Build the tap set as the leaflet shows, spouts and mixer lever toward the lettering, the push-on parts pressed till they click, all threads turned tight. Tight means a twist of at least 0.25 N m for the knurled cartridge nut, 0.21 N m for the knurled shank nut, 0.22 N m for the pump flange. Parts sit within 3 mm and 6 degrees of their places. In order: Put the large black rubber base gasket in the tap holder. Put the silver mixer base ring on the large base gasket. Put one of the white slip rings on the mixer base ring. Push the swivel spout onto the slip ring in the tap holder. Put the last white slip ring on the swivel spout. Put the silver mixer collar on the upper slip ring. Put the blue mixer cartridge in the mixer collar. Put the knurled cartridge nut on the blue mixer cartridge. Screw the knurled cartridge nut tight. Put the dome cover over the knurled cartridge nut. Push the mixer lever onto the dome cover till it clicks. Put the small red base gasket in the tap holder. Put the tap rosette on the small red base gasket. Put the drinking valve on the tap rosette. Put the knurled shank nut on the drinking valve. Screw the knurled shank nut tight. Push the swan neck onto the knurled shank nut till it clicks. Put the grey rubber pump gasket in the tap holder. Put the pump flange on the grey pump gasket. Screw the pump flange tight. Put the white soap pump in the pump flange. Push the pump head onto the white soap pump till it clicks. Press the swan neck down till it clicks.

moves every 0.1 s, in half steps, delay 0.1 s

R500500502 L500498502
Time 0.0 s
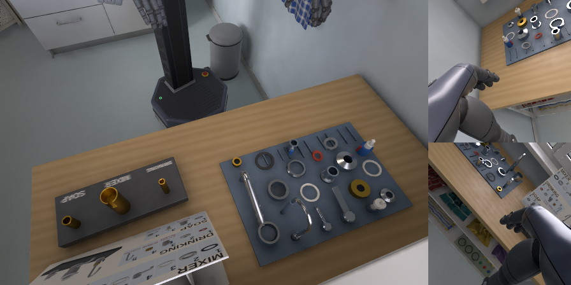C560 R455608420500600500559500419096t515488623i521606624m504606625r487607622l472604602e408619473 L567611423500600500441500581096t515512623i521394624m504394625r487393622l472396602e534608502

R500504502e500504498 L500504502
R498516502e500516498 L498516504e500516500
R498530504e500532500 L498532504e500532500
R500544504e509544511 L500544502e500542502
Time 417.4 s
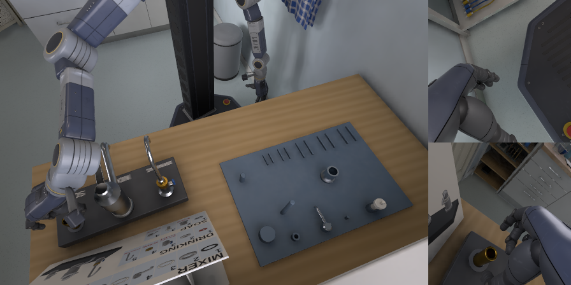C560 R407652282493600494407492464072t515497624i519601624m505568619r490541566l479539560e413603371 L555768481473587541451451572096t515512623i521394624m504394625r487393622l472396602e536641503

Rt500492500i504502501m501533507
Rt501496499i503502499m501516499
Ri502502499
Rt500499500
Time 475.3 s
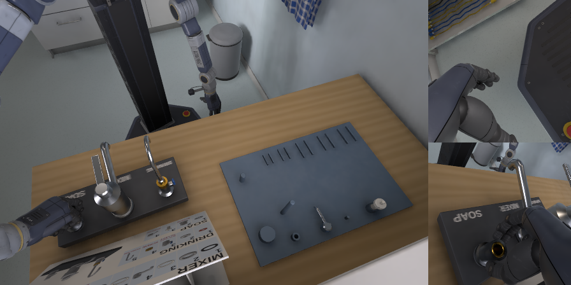C560 R408657282500600500549500587030t515524625i523569625m506568625r490540566l479539559e375594327 L490768457473587541451451572096t515512623i521394624m504394625r487393622l472396602e472641480

R500498502500528500500t501506499i500499500m500499499r500500499
R500500502500558500500t502512497i500497499m500496498r500500497l500500497
R500500504500588500500t502512497e417538552
R498498504500600498500t502512497i499495499m500495499r500500497
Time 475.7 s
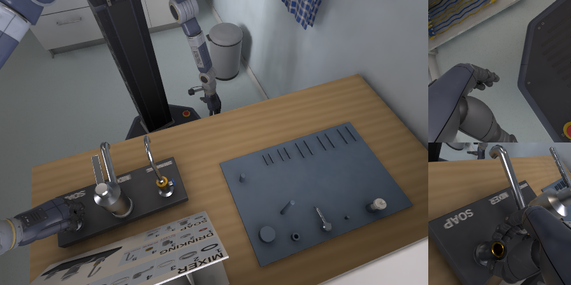C560 R408657282499600500581501559026t514526624i524568625m506567625r490540564l479539557e364599334 L490768457473587541451451572096t515512623i521394624m504394625r487393622l472396602e471641480

R500498504500602498500i499494499r500500497l501501498
R500498504500602500500t503511498r500500497l501501498e433546583
R502498504498602500500t504510498r500500497l501501498
R502498504498600500500t504509498i499495499r500500497l500500498e457536578
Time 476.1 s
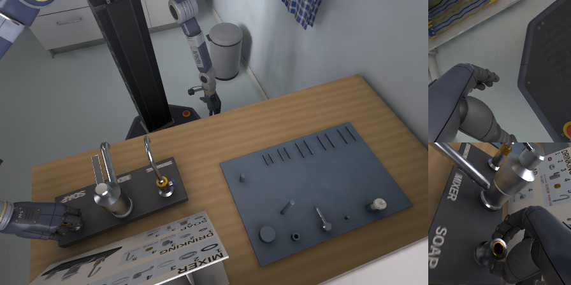C560 R407657282499600500597501476026t514526624i524568625m506567625r490540560l479540554e349609351 L490768458473587541451451572096t515512623i521394624m504394625r487393622l472396602e471641480

R502498504498598498500t503507498i499497499m500497499l500500498
R502500504498594498500t503506499i500498500m500498500r500501498l500500498
R502498504500590500500t503506499l500501499
R502498504500590500500t503507499i500497499m500498499r500502499
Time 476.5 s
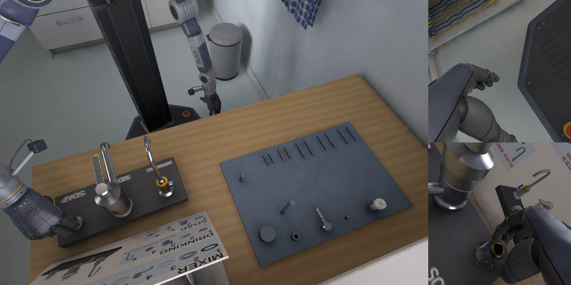C560 R407657282500600501564500424027t514526624i524568625m506567626r490541558l479541552e345616363 L490768458473587541451451572096t515512623i521394624m504394625r487393622l472396602e472640480

R502500504498592500500i499497499
R502500502498594500500t503505499i499499499m500498499e544540500
R502498500498598502500t504506499i499498500m500496499r500500501l500499501
R500498500500602502500t503508498i499497499m500494498e565528462
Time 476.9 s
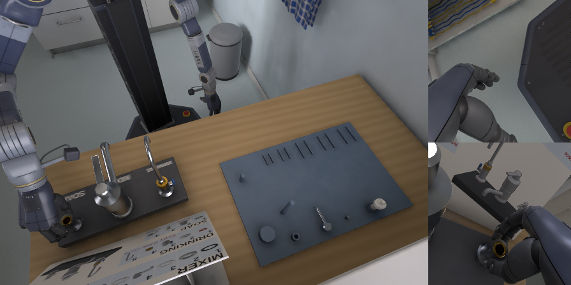C560 R408657282500600500498500400027t514526624i524568625m506568625r490542558l478541552e355625364 L490768458473587541451451572096t515512623i521394624m504394625r487393622l472396602e472640480

R500498502500604502500t503510498i499496499r499501499l500500499
R500500502498604502500e573504439
R500500502498602502500r500501498
R500498502500582502500l500501499
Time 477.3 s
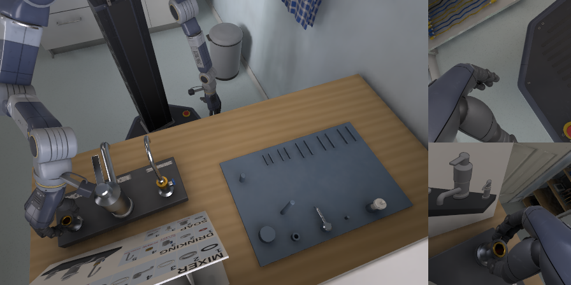C560 R408657282501600499428500430026t513526624i523567625m507568625r490543557l478541552e370627352 L490768457473587541451451572096t515512623i521394624m504394625r487393622l472396602e471641480

R502498502500542502500t506510498
R500498502500512502500
Rt506509498m499494498
hold
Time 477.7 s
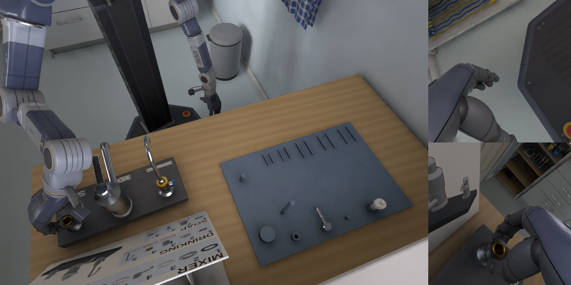C560 R408657282500600499417499445026t515526624i523567625m506568625r490543556l478542551e375626349 L490768458473587541451451572096t515512623i521394624m504394625r487393622l472396602e471641480

hold
Rt503510498m500493498
R498498502t502511498i500496499
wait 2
Rt502510498m499494499
Rt502508498i499497500m499496499
Rt501506499i499498500
Rt500502500i500499500m500499500
R498498502500496500500t500499500i500500499m501501500
R500498502500486500500t500498500i500502500m501502500
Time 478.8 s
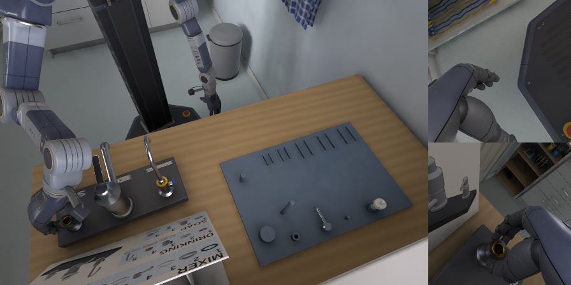C560 R408657282500600500418499442029t515524625i524568625m506568626r490543556l478542551e374626349 L490768458473587541451451572096t515512623i521394624m504394625r487393622l472396602e471641480

R500498502500474500500t500498500i500504500m501504500
R498498502500448500500t500498500e456502528
R498498502500422500500t500498500i500501500
R500498502500410500500e433500555
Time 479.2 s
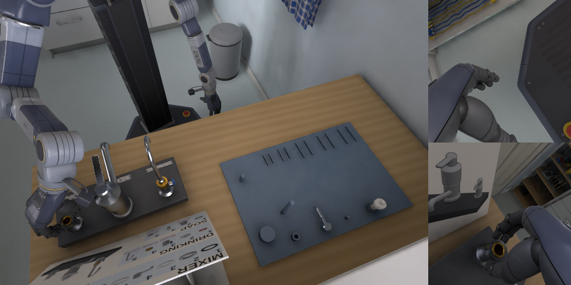C560 R407657282499600500445500417034t515522625i524571625m507572626r490543556l478542551e366627355 L490768457473587541451451572096t515512623i521394624m504394625r487393622l472396602e472641480

R500500502500408498500r500499502l501498502
R500498502500406498500i500501500r500497504l500499503e436484544
R500498502500406500500r500498506l501498506
R500498502500408500500l500500504
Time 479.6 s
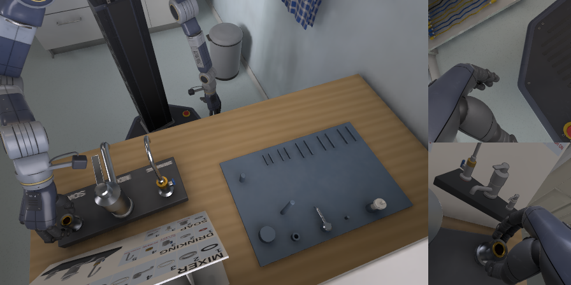C560 R408657282499600500513500401035t515522625i524571625m507572626r490540560l478540554e352623364 L490768457473587541451451572096t515512623i521394624m504394625r487393622l472396602e472641480

R500498502500408498500l500500502e450452501
R498496502500408498500r500500502l500500502
R498496500500410498500r500500502
R500498500500410498500r500500502
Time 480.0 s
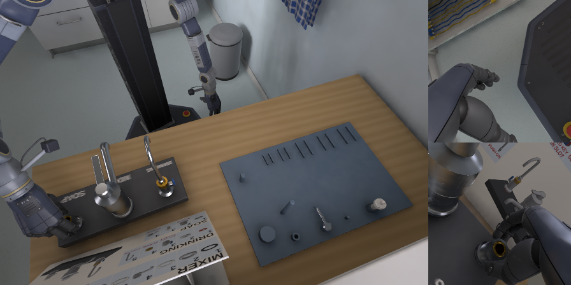C560 R407657282499600500574501433035t515522625i524571625m507572626r490540564l478540558e344613362 L490768458473587541451451572096t515512623i521394624m504394625r487393622l472396602e472641480

R500498500500410498500r500500502l501500501
R502496500500440498500
R502494502500476498500
R500496504l500499501
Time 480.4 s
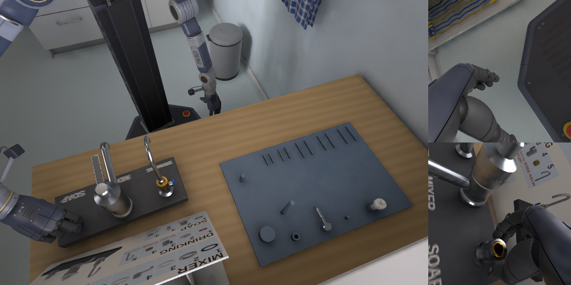C560 R408657282500600500596500472035t515522625i524571625m507572626r490540566l479540559e347610354 L490768457473587541451451572096t515512623i521394624m504394625r487393622l472396602e472641480

hold
Rt500504500i500499501m499496500
Rt500506500i500496501m499494500
R500500502500502500500m500494499
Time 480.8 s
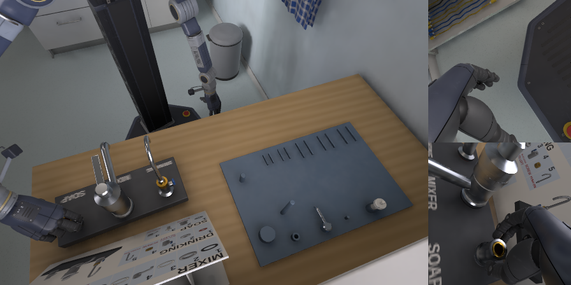C560 R407657282500600500596500472029t515525625i524569626m506568626r490540566l479539560e347610354 L490768458473587541451451572096t515512623i521394624m504394625r487393622l472396602e472641480

Rt500501500i500493500m500494500
Ri500493499m500499499
R500498502500502500500t500512497i499494498m500494498r500500499l500500499
Rt502527492i498489496m499489495r500500497l500500498
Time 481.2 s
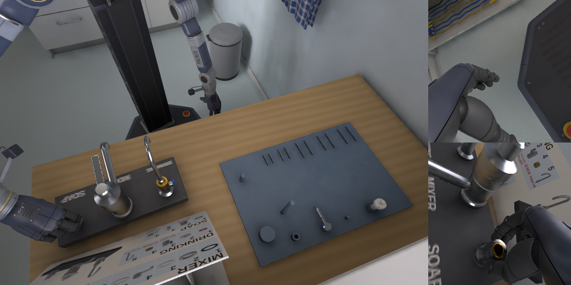C560 R408657282500600500596500470027t515524625i524566626m506567626r490540566l479539559e347610355 L490768458473587541451451572096t515512623i521394624m504394625r487393622l472396602e472641480

R498498502500508500500t503534488i498485495m499485494l501500497
R500498502498518500500t503532488i498485495r500500497l501501497
R500498502498534500500r500500497
R500498502500546500500i497485495r500500497l501501498e486506525
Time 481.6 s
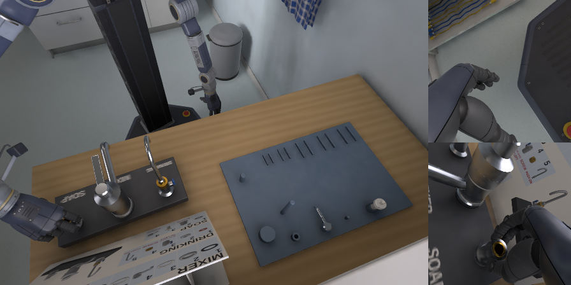C560 R407657282500600500590500457024t513527624i525566625m506567625r490540562l479540556e345612358 L490768458473587541451451572096t515512623i521394624m504394625r487393622l472396602e472641480

R502496502500534500500t506532488i497484495m500484493r500500497l500500498
R500496500500514500500t509535486i496483494m500482492r500500497l500500498
Rl500500498
Rt511535485r500501498l500501498
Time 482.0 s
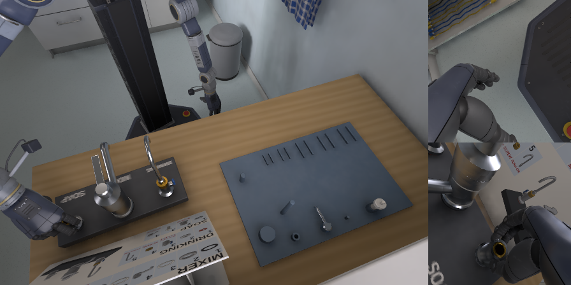C560 R408657282500600500582500443024t510527624i524565625m506567625r491540559l479540553e344612360 L490768458473587541451451572096t515512623i521394624m504394625r487393622l472396602e472641480

R500496500498502500500t512535485l500501498
R500498500498514500500
R500498500500530500500m499481492r499501499l500501499
R500496500500526500500
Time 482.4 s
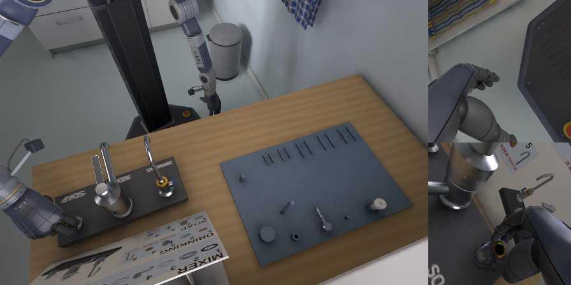C560 R408657282500600500576500435023t511528624i524565625m506567625r490541557l478541551e344613362 L490768458473587541451451572096t515512623i521394624m504394625r487393622l472396602e472640480

hold
Rt513535485r500501499
hold
R500496500500504500500t514536485r500501499
R500498500500516500500
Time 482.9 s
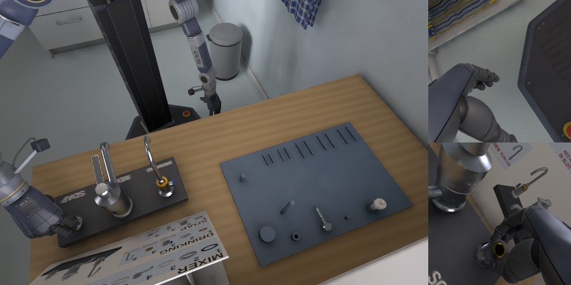C560 R408657282500600500572500431023t511527624i524565625m507567625r490542556l478542551e344613362 L490768458473587541451451572096t515512623i521394624m504394625r487393622l472396602e472641480

R500498500500530500500
R500496500498526500500t515536484i497483494
hold
R498498498500504500500
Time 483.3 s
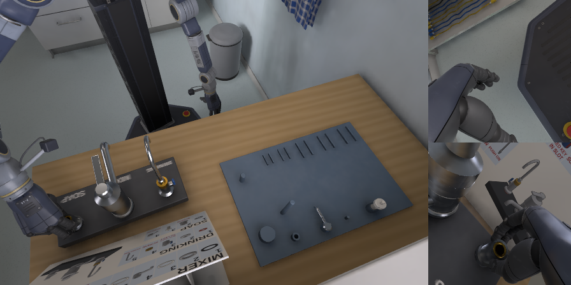C560 R408657282500600499562499421023t511527624i525564625m507567626r490543556l478542551e344615364 L490768458473587541451451572096t515512623i521394624m504394625r487393622l472396602e472641480

hold
R498496500500504502500t516536484m498481491
R498498500500516502500e500500500
R500498498500532500500
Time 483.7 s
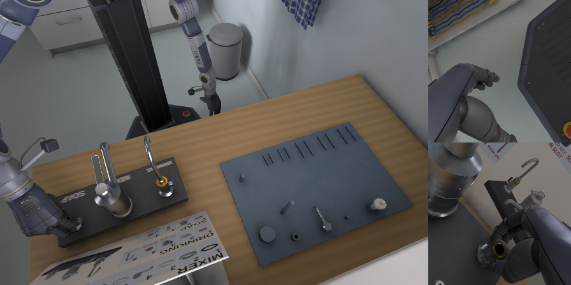C560 R408657282500600500558500419023t512528624i525564625m505566625r490543556l478542551e344615364 L490768458473587541451451572096t515512623i521394624m504394625r487393622l472396602e472640480

R498496498500528500500
Rt517536484m501482492
hold
hold
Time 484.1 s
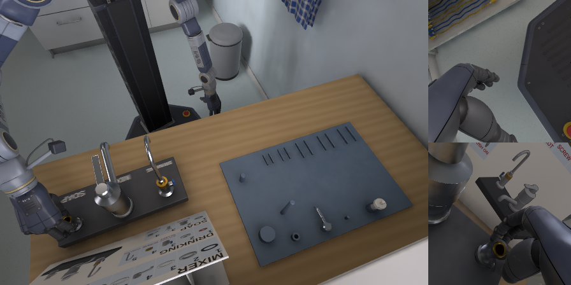C560 R408657282500600500549500413023t513527624i526564625m506567625r490543556l478542551e345616364 L490768458473587541451451572096t515512623i521394624m504394625r487393622l472396602e472641480

R498498500498502500500t513532487i496485495m499484493
R500498500498498500500t506514497i498494499m499493498
R500498500500488500500t500499500i500501500m500501500
R498498500500476500500t500498500i500502500m500502500
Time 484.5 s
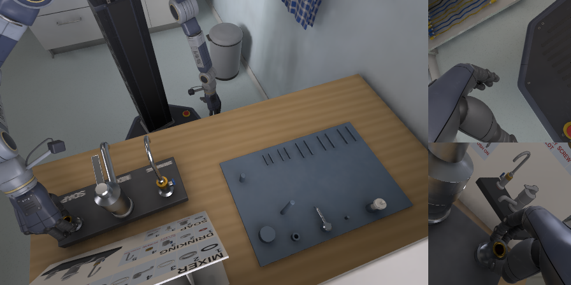C560 R408657282500600500553499415025t513526625i526565626m506567626r490543556l478542551e345616364 L490768458473587541451451572096t515512623i521394624m504394625r487393622l472396602e472640480

R498500502500450502500t500498500i500503500m500503500
R498500502500426502500t500497500i500503500m500504500
R500498502500416500500t501494500i499506500m500506500r500500503l500498502
R502498502500414498500t501496500i499506500m500504500r500499504l501497503
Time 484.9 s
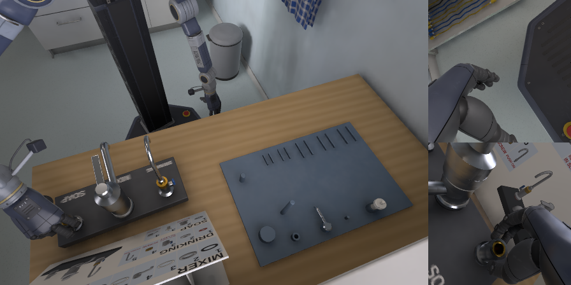C560 R407657282499600500587500451034t513522625i526570626m506572625r490543556l478541551e344610358 L490768457473587541451451572096t515512623i521394624m504394625r487393622l472396602e472641480

R502496502500414498500t502499500i498503500m501500500r500498507l501498505
R500496502500420500500e534468435
R500496502500450500500i499499500m500499500r500500503l500500502
R500498502r500500502l500500502
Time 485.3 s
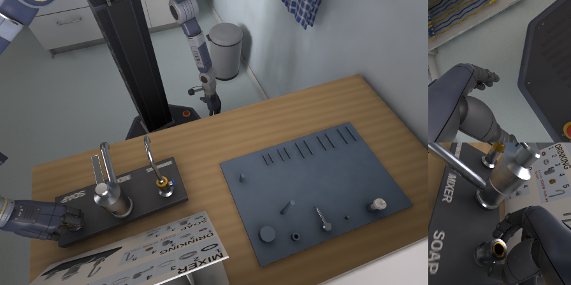C560 R408657282500600500600500504037t515521625i524573626m506572625r490541563l479539556e350605347 L490768457473587541451451572096t515512623i521394624m504394625r487393622l472396602e472641480

R500498504500498500500r500500502
Rl500500502
R500498502t500505500i500495500m500495500r500499502l500500502
Rt500506500i500494500
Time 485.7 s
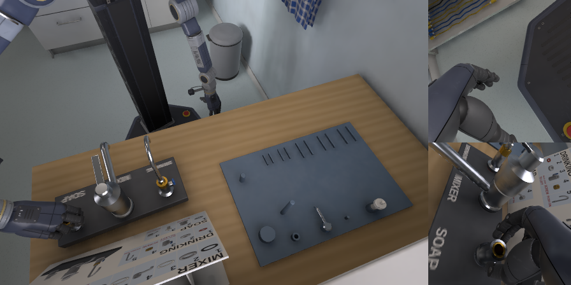C560 R407657282500600500600500504035t515522625i524571626m506572626r490540565l478539559e350605347 L490768458473587541451451572096t515512623i521394624m504394625r487393622l472396602e472641480

Ri500494500m500495500r500500501
Rt500500499i500494500m500495500
R500498502498502500500i500499500m500494500
Rt501509498i499495498m500497498
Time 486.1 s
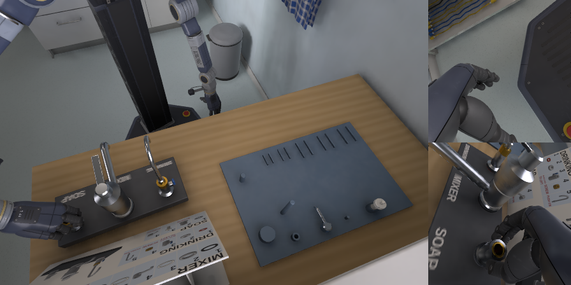C560 R408657282500600500600500504028t515523624i524567626m506566626r490540566l478539559e350605347 L490768458473587541451451572096t515512623i521394624m504394625r487393622l472396602e472641480

R498500502500504500500t502523494i498490497m500492496r500500497l501501498
R498498502500512500500t504534488i497484494m499486493
R500498502500520500500t504536486i497482494m499484493r500500497l501501497
R500498502500536500500r500500497
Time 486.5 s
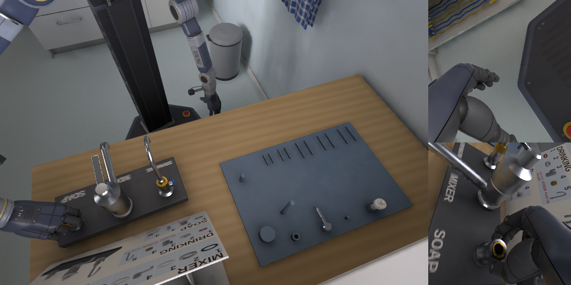C560 R407657282500600500600500491024t512527624i524566625m506566625r490540563l479540557e349606349 L490768457473587541451451572096t515512623i521394624m504394625r487393622l472396602e472641480

R500498502500546500500t507534487r500500497l500500498e477512534
R500498500498532500500r500500497l500500498
Rt512534486m499483492r500500497l500500498
hold
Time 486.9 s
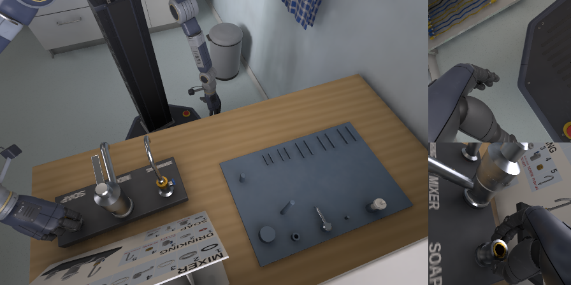C560 R408657282500600500597500474023t508527624i524565625m505566625r490540560l479540554e346608354 L490768458473587541451451572096t515512623i521394624m504394625r487393622l472396602e471641480

Rt514534486m500483493r500501497l500501498
R500496500500504500500
R500498500500518500500
R500498502500532500500t514534486i497483494r499501499l500501498
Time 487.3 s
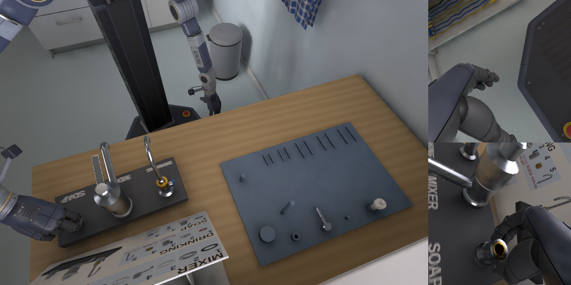C560 R407657282500600500595500469023t509527624i524565625m506566625r490541557l478541552e345609355 L490768457473587541451451572096t515512623i521394624m504394625r487393622l472396602e472641480

R500498502500524500500
R500498500498510500500t515534486r500501499
hold
R500498500500502500500t515534486i496483494m499483492r500501499
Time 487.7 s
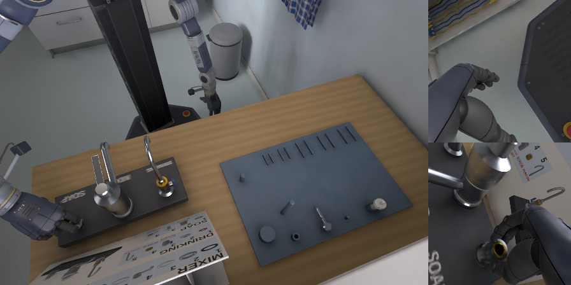C560 R407657282500600500591500459023t510528624i525564625m506566625r490542556l478542551e345610357 L490768458473587541451451572096t515512623i521394624m504394625r487393622l472396602e472641480

Rt512526491i497487496m499487495
Rt504509498i499496499m500495499
Rt499499500i500501500m501501500r500499500
Rt499498500i500502500m501502500
Rt500497500i500503500m500503500
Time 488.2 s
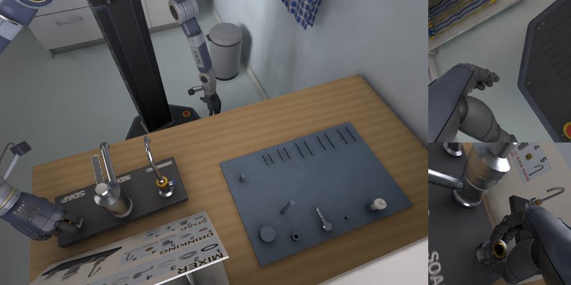C560 R407657282500600500591500459027t510525624i526566625m506568625r490542556l478542551e345610357 L490768458473587541451451572096t515512623i521394624m504394625r487393622l472396602e472641480

Rt500497500i500504500m500504500
Rt503494500i499507500m500506500r500499504l500498504
Rt504495500i498506500m500504500l500499503
Rt504497500i498503500r500499507l501498505
